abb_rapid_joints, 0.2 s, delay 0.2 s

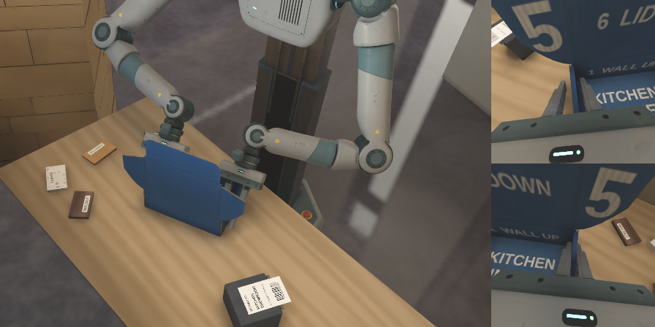R joints 36 35 -82 111 -3 -70 79, 577 -114 42, 70 10 -71, 14 -99 0, 9. L joints 17 25 -61 113 -15 -84 72, 542 120 40, 70 10 -71, 14 -99 0, 34. Torso joints 868. Base. Camera 1376 526 1262, -63 -28 -72, -50 86 10
T_ROB_R: MoveAbsJ [36.4,34.6,-82.2,111.2,-3.4,-70.4,78.8], vmax, fine, tool0;
T_ROB_R: g_MoveTo 8.7;
T_ROB_L: MoveAbsJ [17.2,24.9,-61.2,113.1,-15.4,-84.3,72.0], vmax, fine, tool0;
T_ROB_L: g_MoveTo 33.7;
Set_torso [867.7];
Set_base [0.0,0.0,0.0];

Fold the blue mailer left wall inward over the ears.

T_ROB_R: g_MoveTo 33.7;
Set_base [0.0,-0.1,0.0];
